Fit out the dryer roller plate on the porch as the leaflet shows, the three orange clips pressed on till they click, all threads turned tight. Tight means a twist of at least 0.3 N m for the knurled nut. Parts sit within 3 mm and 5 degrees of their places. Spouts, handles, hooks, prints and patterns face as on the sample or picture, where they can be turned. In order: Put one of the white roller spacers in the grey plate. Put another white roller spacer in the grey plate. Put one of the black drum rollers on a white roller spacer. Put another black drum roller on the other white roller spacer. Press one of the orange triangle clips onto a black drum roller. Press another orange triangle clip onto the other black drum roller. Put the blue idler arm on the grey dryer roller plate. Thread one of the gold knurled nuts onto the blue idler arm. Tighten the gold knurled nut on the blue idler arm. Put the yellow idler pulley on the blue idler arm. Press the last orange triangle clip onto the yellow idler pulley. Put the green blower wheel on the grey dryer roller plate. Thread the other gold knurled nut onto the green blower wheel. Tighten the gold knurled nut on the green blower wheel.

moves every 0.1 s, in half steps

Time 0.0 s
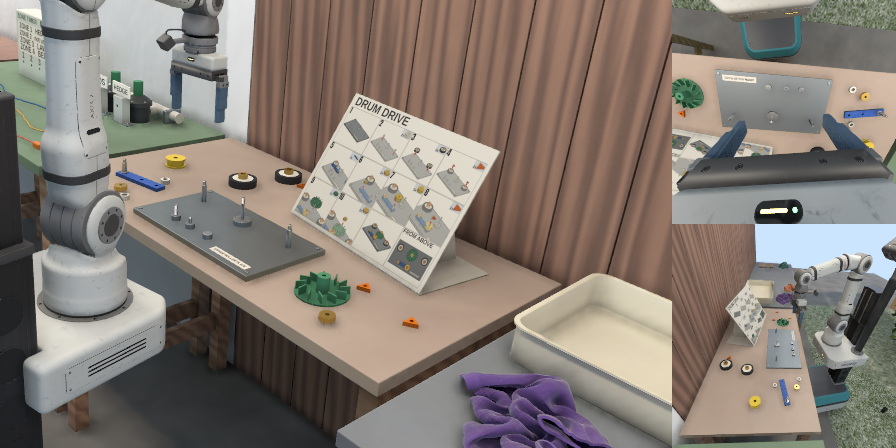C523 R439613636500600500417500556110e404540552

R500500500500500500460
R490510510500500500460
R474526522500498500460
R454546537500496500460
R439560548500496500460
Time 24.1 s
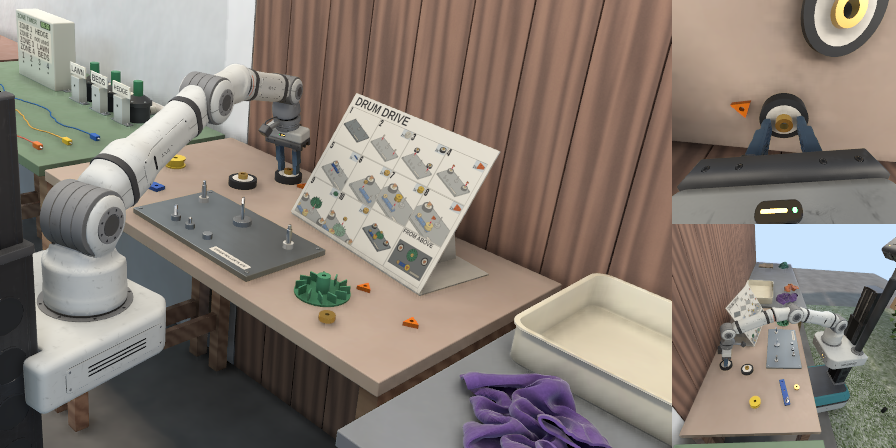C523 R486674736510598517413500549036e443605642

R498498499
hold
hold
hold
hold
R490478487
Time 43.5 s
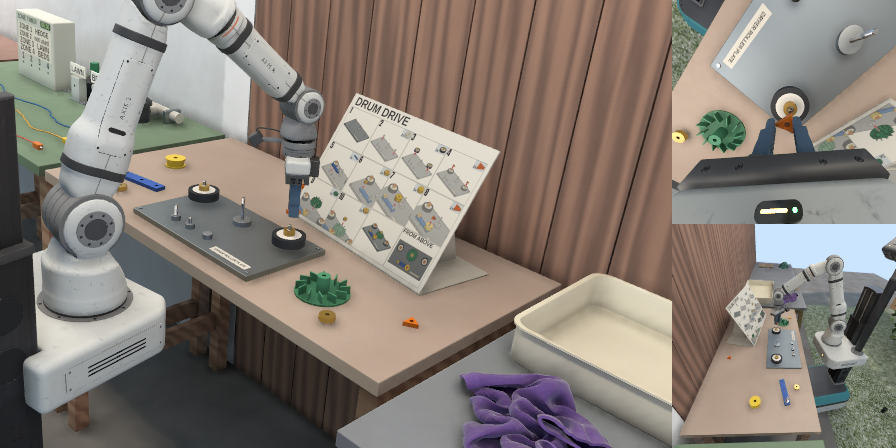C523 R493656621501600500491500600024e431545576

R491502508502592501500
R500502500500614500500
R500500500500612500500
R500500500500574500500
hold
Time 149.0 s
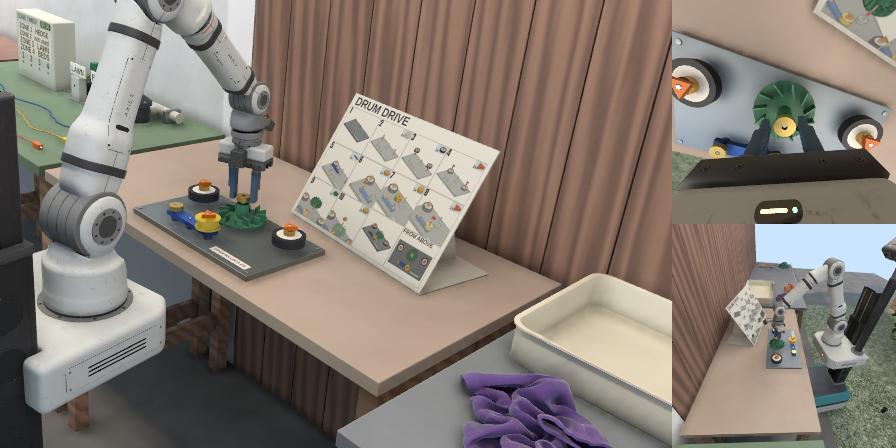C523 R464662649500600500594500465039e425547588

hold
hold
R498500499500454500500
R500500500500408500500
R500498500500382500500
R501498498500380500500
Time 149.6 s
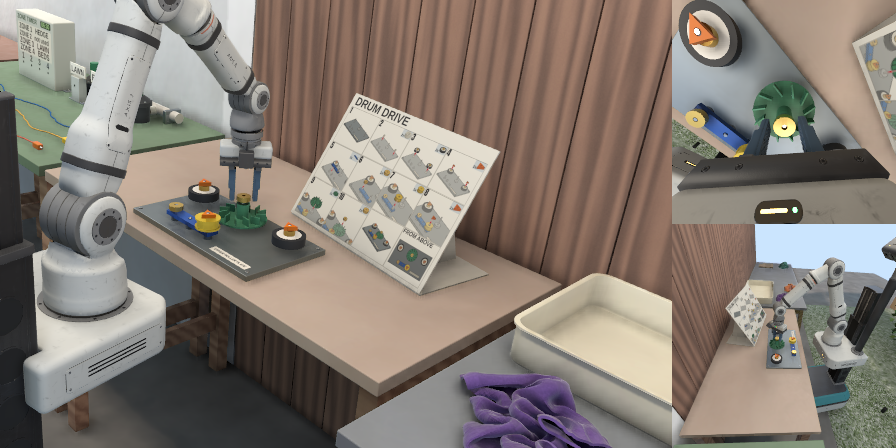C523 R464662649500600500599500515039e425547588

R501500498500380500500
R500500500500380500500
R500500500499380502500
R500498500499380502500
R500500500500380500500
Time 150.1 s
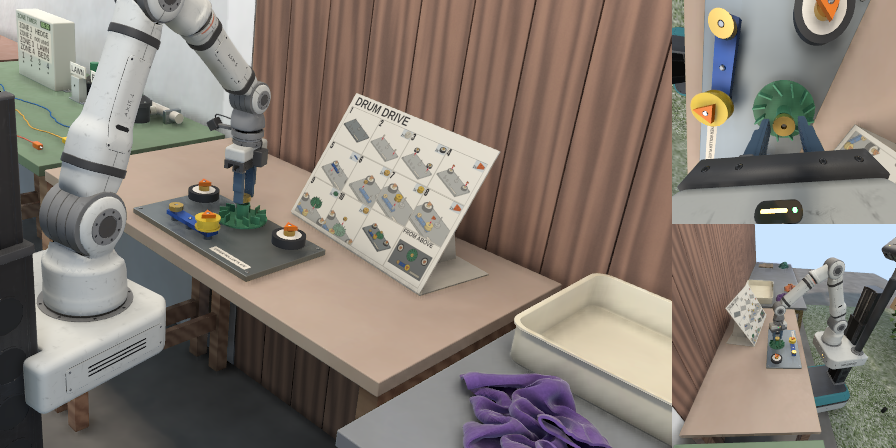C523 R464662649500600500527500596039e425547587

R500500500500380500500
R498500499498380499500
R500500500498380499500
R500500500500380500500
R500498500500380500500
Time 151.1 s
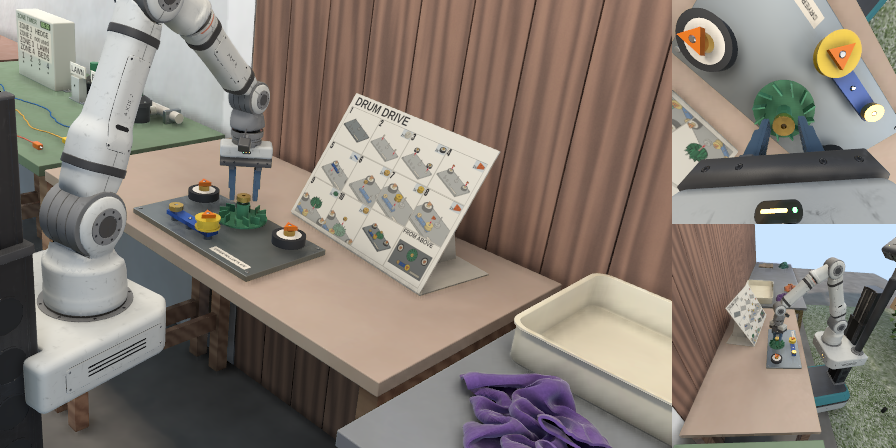C523 R464662649500600500403500476039e425547587

R500500500498380499500
R500500500499380502500
R500500500499380502500
R500498500500380500500
R501500498500380500500
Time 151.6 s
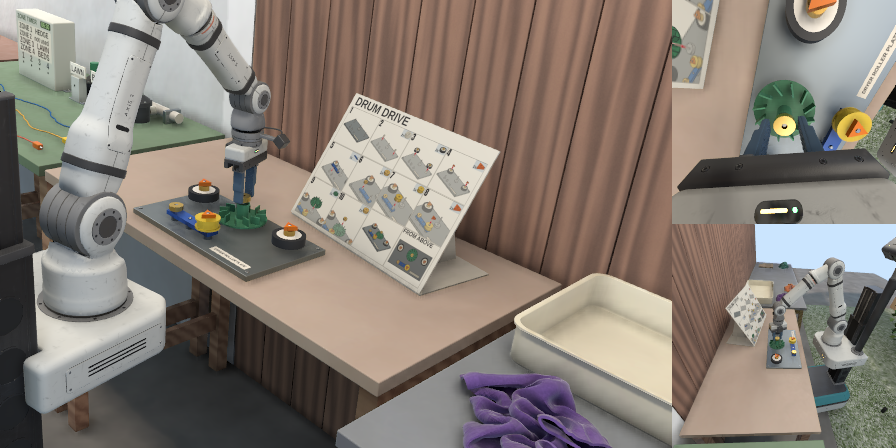C523 R464662649500600500472500404039e425547587

R500498500500380500500
R500500500500380500461
R500500500500380500500
R498500499500396500500
R500500500500474500500
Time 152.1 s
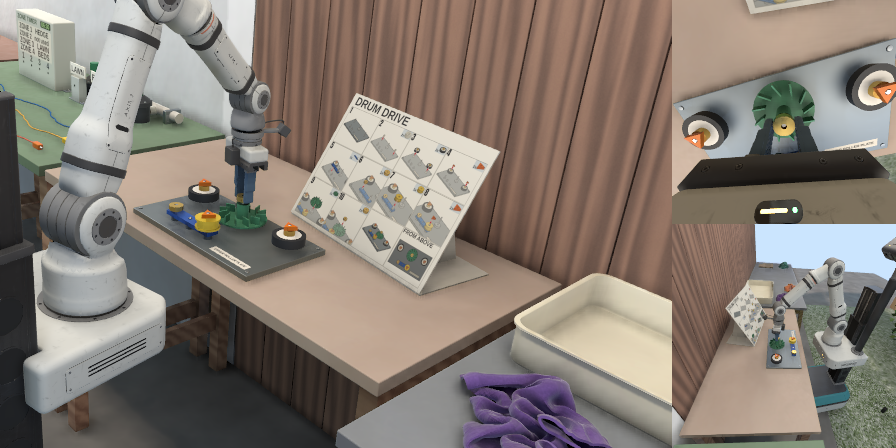C523 R464662649500600500558500419030e425547587

R500500500500558500500
R500500500500608500500
R500500500500620500500
R500500500501620498500
R500500500500620500500
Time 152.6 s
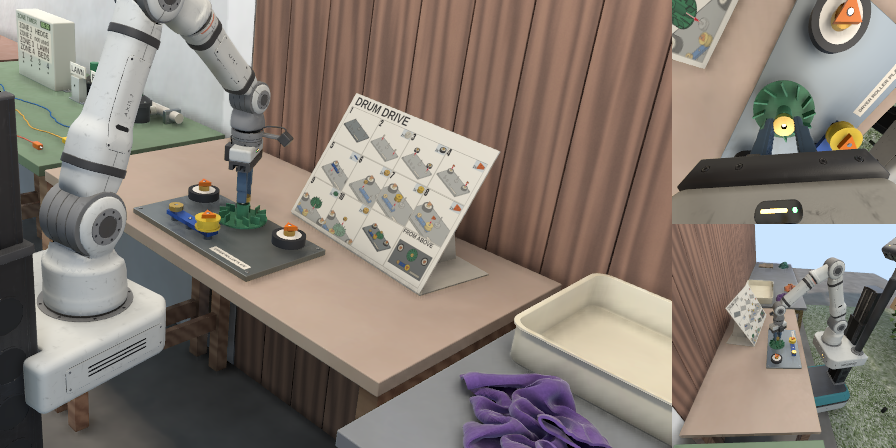C523 R464662648500600500475500403027e425547587

R500500500500620500500
R500500500501620498500
R500500500501620498500
R500500500501620498500
R500500500501620498500
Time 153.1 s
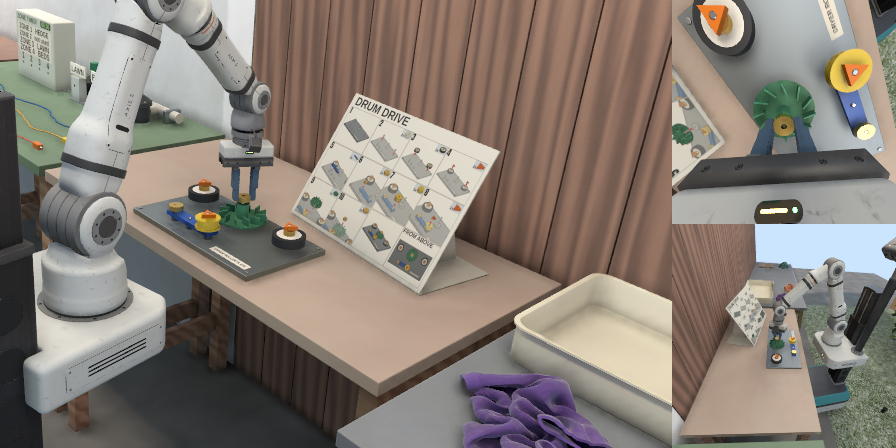C523 R464662648500600500404500473027e425547587

R500500500501620498500
R500500500501620498500
R500500500501620498500
R500500500501620498500
R500500500500620500500
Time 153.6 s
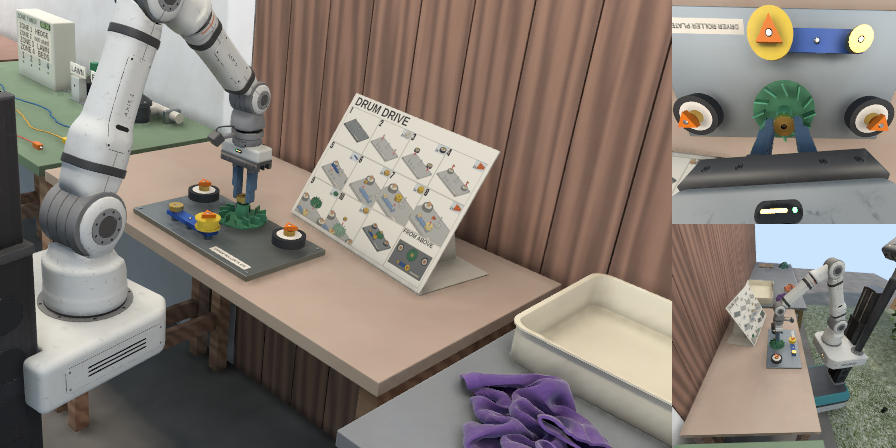C523 R464662648500600500421500562027e425547587

R500500500500620500500
R500500500500620500500
R500500500500620500500
R500500500500620500500
R500500500501620498500
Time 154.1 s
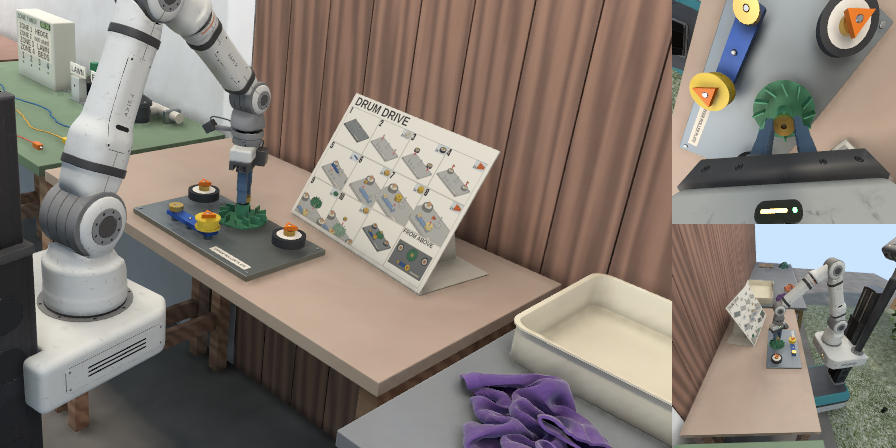C523 R464662649500600500523500597027e425547587

R500500500500620500500
R500500500500620500500
R500500500501620498500
R500500500500620500500
R500500500500620500512
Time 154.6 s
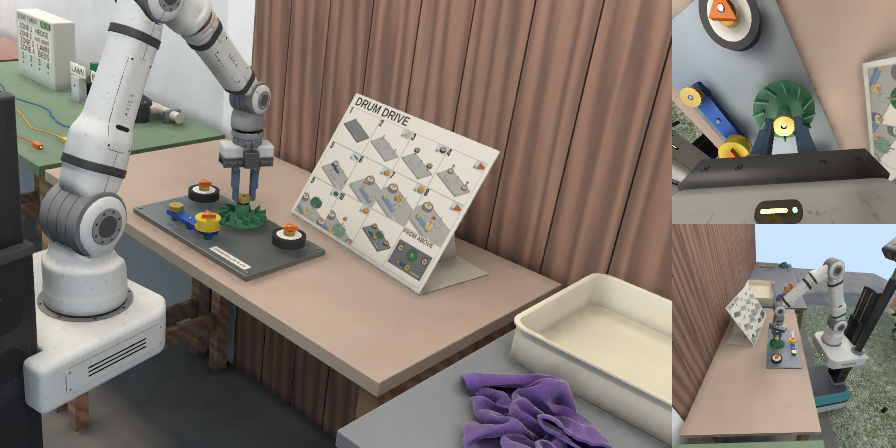C523 R464662649500600500596500529027e425547588

R500500500501620498500
R500500500501612498500
R500500500500574500500
hold
R500498500500506500500
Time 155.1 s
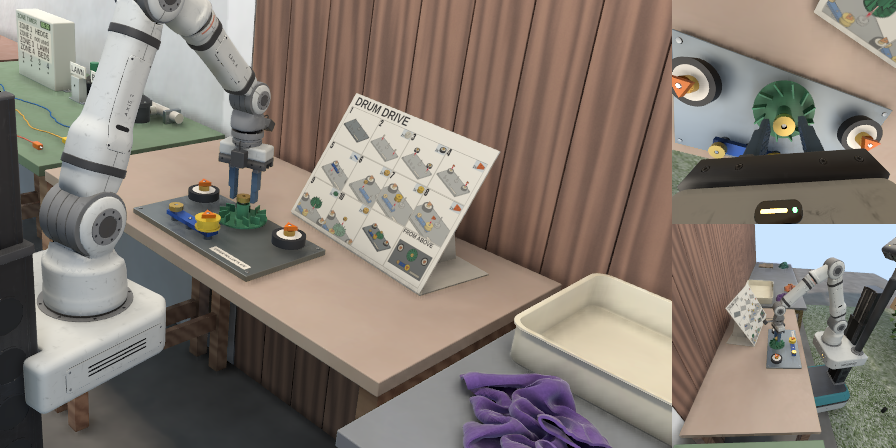C523 R464662649500600500594500466039e425547588

hold
hold
hold
hold
R500500500500454500500
R500500500500406500500
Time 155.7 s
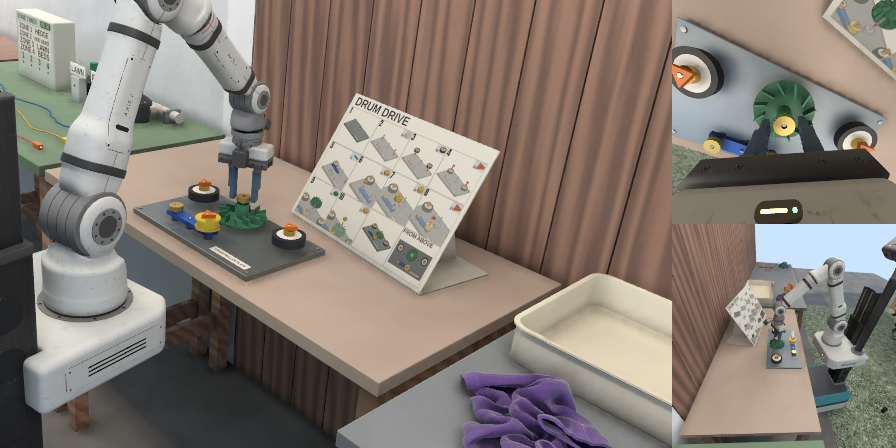C523 R464662649500600500597500475039e425547587

R500500500500382500500
R500500500500380500500
R500500500500380500500
R500500500498380499500
R500500500498380499500
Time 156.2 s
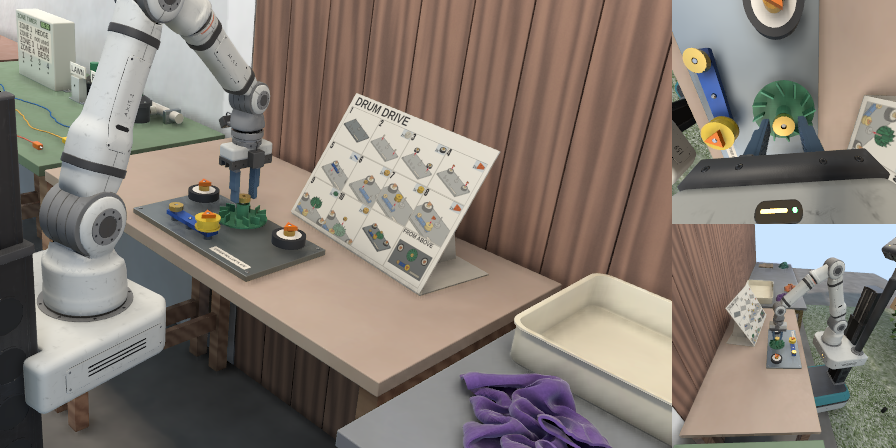C523 R464662649500600500563500577039e425547587

R500500500500380500500
R500500500499380502500
R501500498499380502500
R500500500500380500500
R500498500500380500500
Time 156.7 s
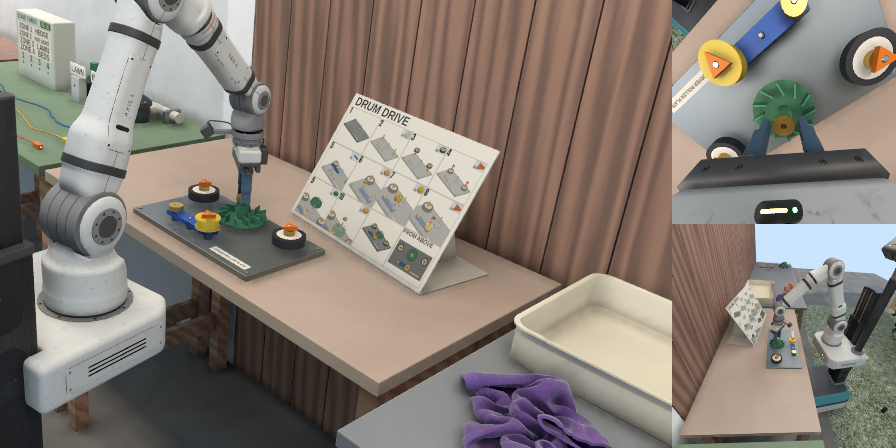C523 R464662649500600500465500594039e425547588

R500498500500380500500
R500500500500380500500
R500500500500380500500
R498500499498380499500
R500500500498380499500
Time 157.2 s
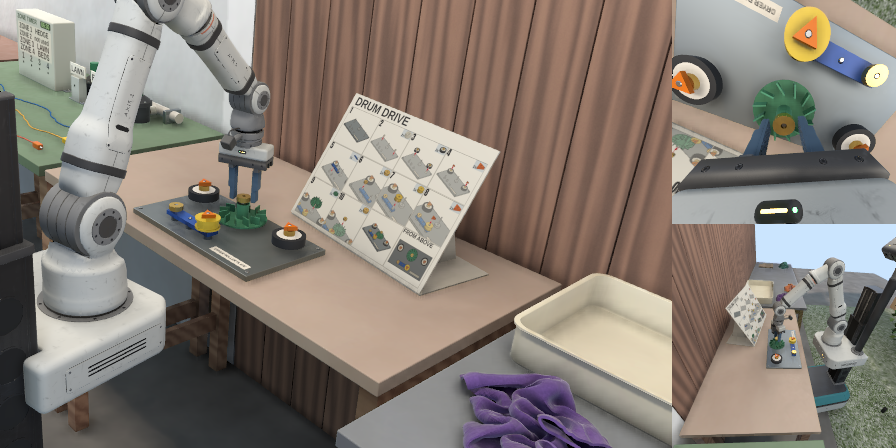C523 R464662649500600500401500517039e425547587

R500500500500380500500
R500500500500380500500
R500498500500380500500
R500498500500380500500
R500500500500382500500
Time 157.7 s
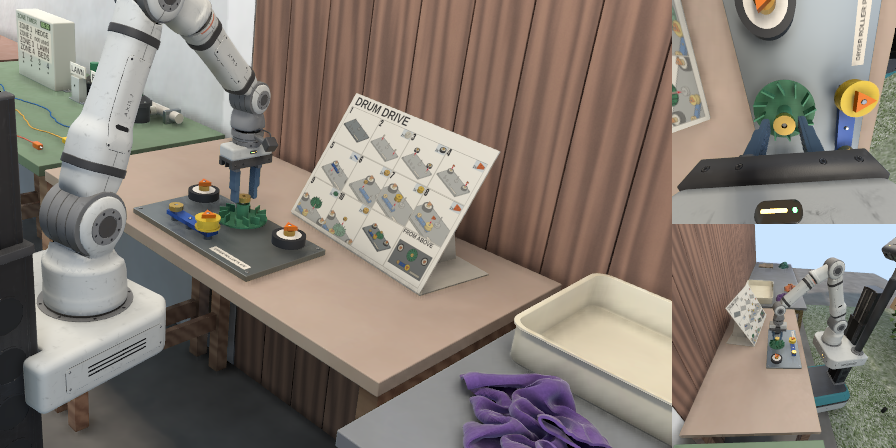C523 R464662649500600500428500430039e425547587

R500500500498382499500
R500500500498380499500
R500500500500380500500
R501500498500380500461
R500500500500380500500
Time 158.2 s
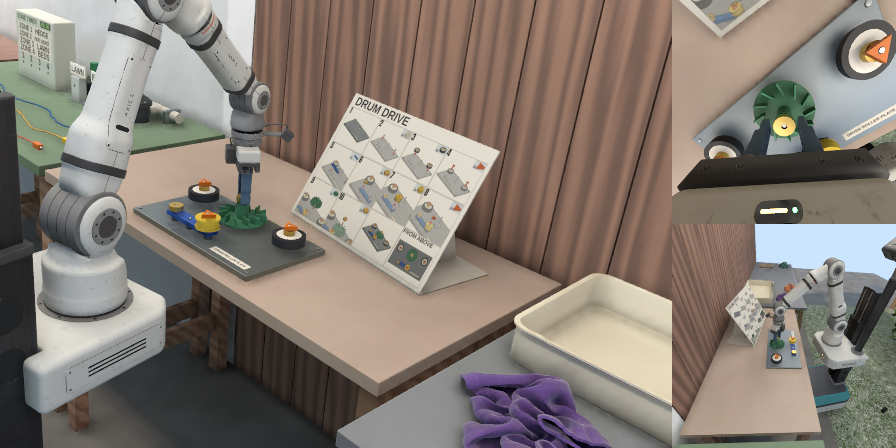C523 R464662649500600500533500406034e425547587

R500500500500394500500
R500500500500472500500
R500500500500558500500
R500500500500610500500
R500500500500620500500
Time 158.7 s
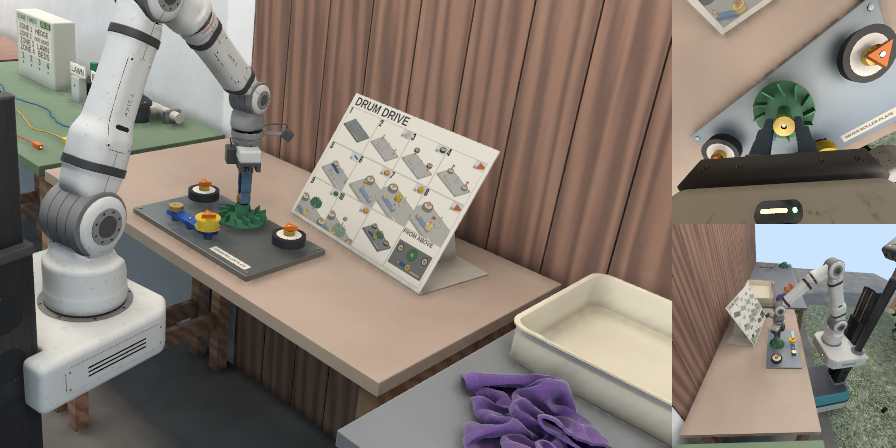C523 R464662649500600500516500401029e425547587

R500500500500620500500
R500500500500620500500
R499500502500620500500
R499500502500620500500
R499500502501620498500
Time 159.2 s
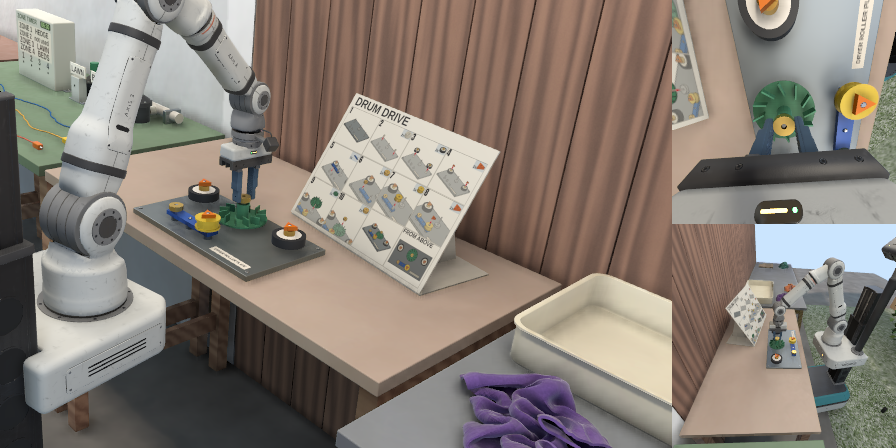C523 R464662648500600500430500428029e425547588

R499500502501620498500
R499500502501620498500
R499500502501620498500
R499500502501620498500
R499500502501620498500
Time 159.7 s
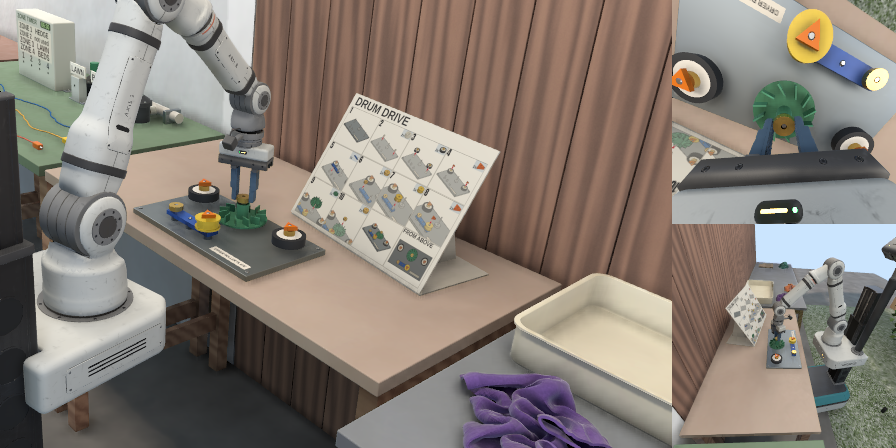C523 R464663648500600500403500524029e425547588

R500500500501620498500
R502500501501620498500
R502500501501620498500
R502500501501620498500
R502500501501620498500
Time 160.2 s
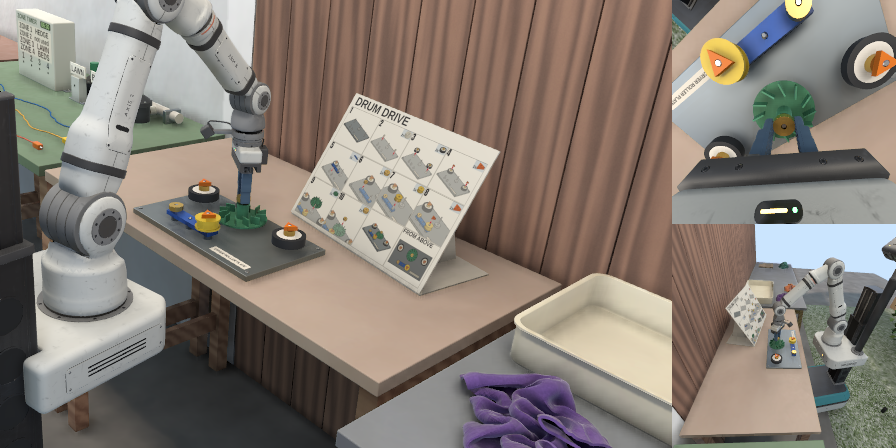C523 R464663648499600500482500598029e425547588

R502500501500620497500
R500500500498620499500
R500500500500620500500
R500500500500620500500
R500500500500620500500
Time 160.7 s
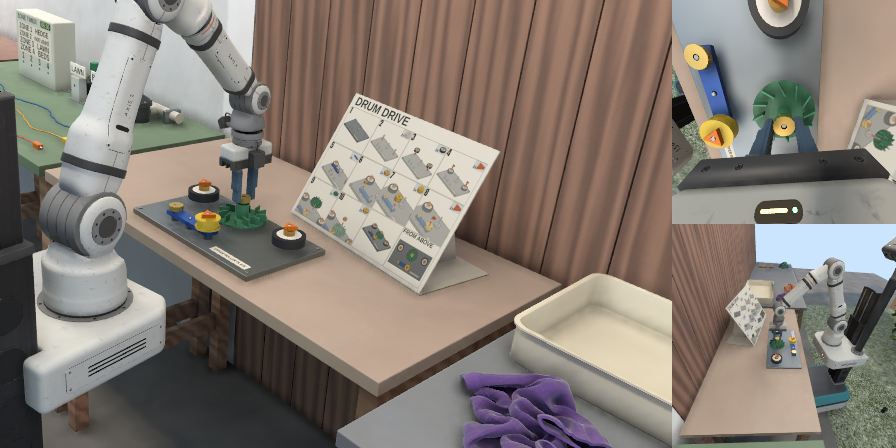C523 R464663649500600500575500566029e425547588

R500500500500622500500
R500500500500622500510
R500500500500620500500
R500500500500612500500
R500500500500574500500
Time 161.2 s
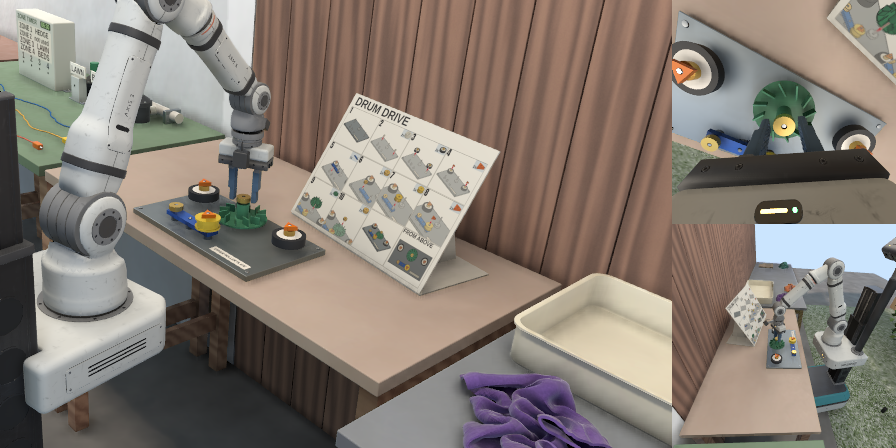C523 R464663649500600500596500471039e425547588

hold
hold
hold
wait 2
R500500500500454500500
R500500500500408500500
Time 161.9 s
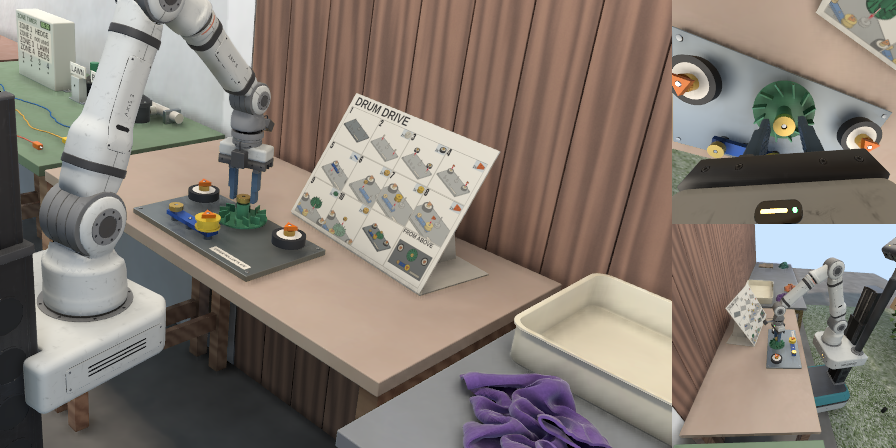C523 R464663649500600500597500475039e425547588

R500498500500382500500
R500498500500380500500
R500500500500380500500
R500500500500380500500
R500500500500380500500
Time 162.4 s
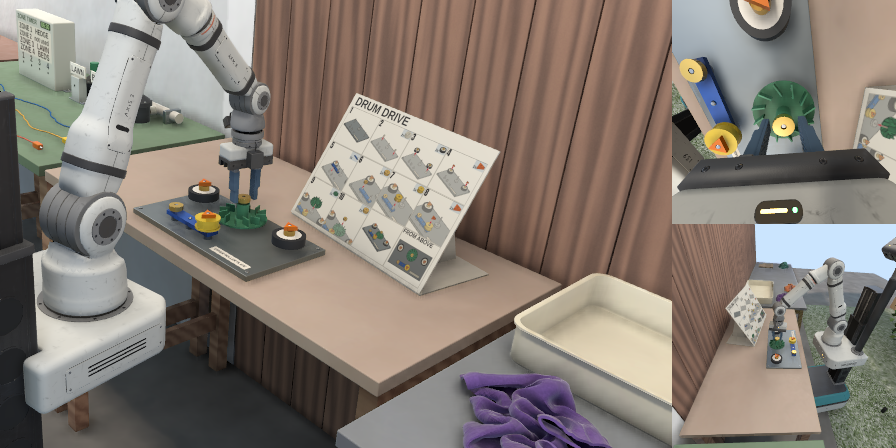C523 R464663649500600500571500571039e425547588

R500500500500380500500
R500500500500380500500
R500500500500380500500
R498498499500382500500
R500500497498382499500
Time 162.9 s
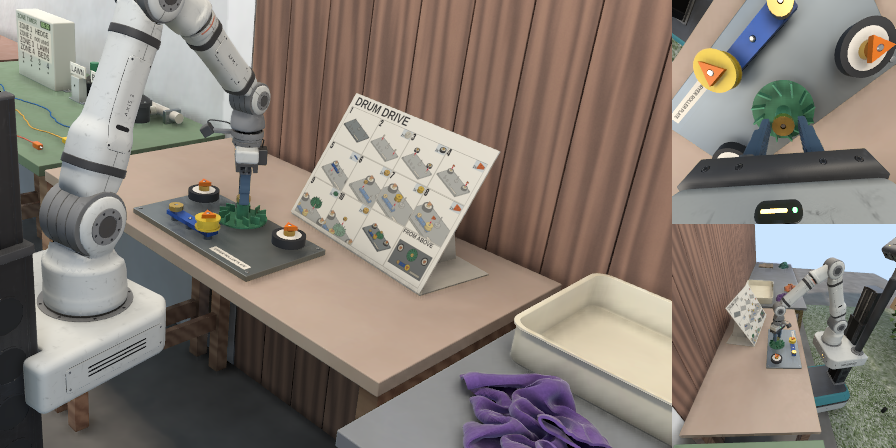C523 R464663649500600500475500597039e425547588

R500500500498380499500
R500500500500380500500
R500498500500380500500
R501498498500380500500
R500500500498380499500
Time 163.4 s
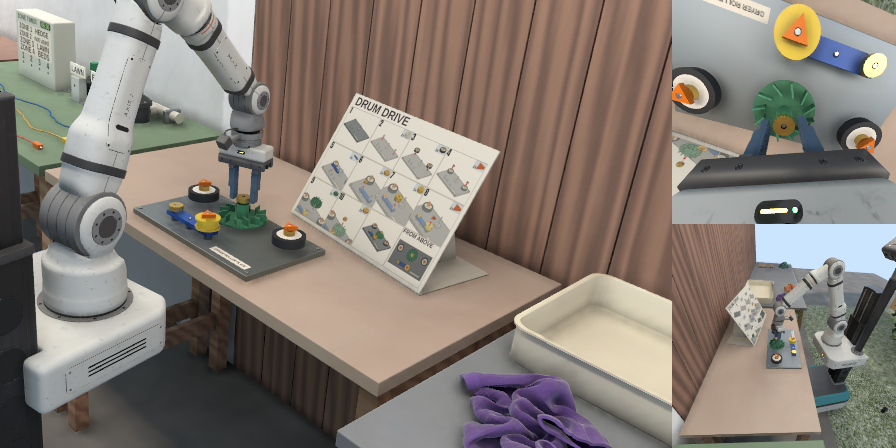C523 R464663648500600500404500527039e425547587

R500500500498380499500
R500500500500380500500
R500500500499380502500
R500500500500380500500
R500500500500380500500
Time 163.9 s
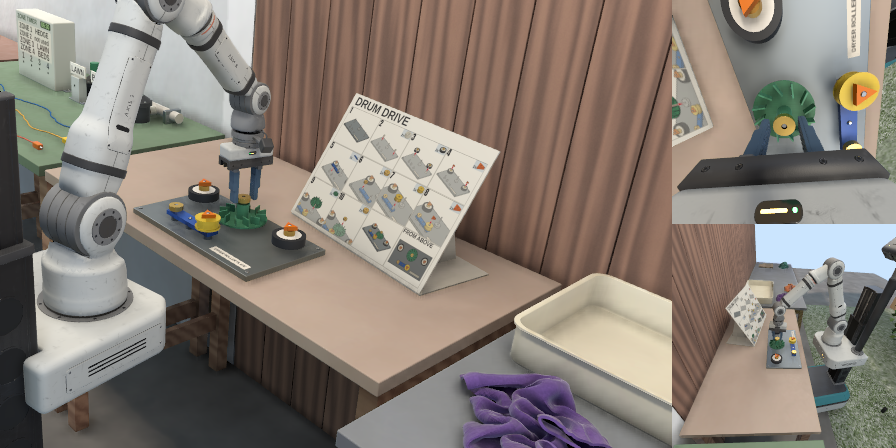C523 R464663649500600500421500439039e425547588

R500498500500380500500
R500500500498380499500
R500500500498380499500
R498500499500380500461
R500500500500380500500
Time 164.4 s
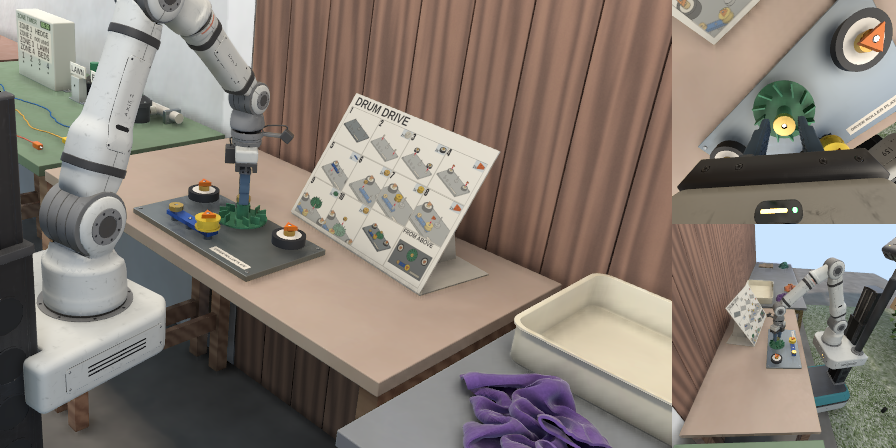C523 R464663649500600500524500403039e425547588

R500500500500396500500
R500500500500472500500
R502500501500558500500
R502500501500608500500
R502500501500620500500
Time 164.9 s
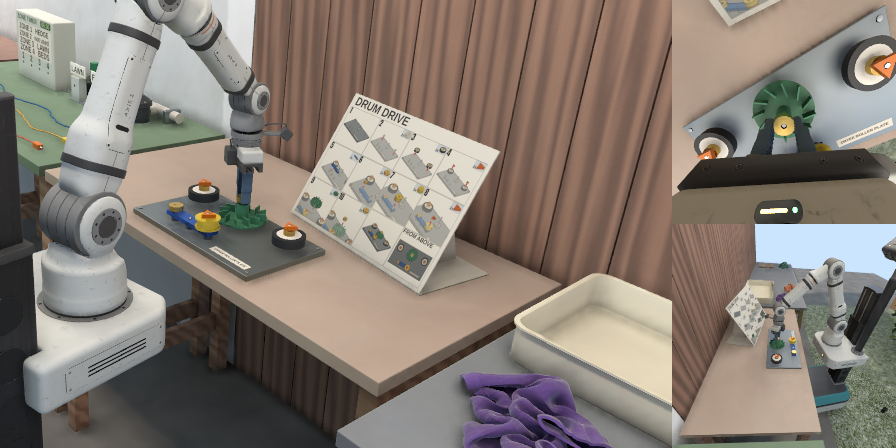C523 R464663648500600500527500404027e425547588

R500500500500622500500
R500500500501622498500
R500500500501620498500
R500500500501620498500
R500500500503620500500
